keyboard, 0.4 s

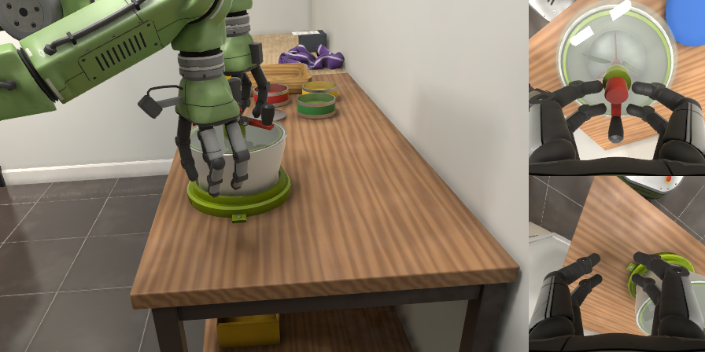R -89 292 602, 0 100 0, -57 0 82, 46, tips 18 -31 146, 18 31 147, -18 31 147, -18 -32 147. L -53 267 767, 3 100 -1, 45 0 89, 35, tips 18 26 130, 18 -26 130, -18 -22 131, -18 22 131. Base. Camera 410, -2 44 90, 100 5 0

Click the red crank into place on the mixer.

R> x1 L> a1 r18 j1 x3 index 0 2 1
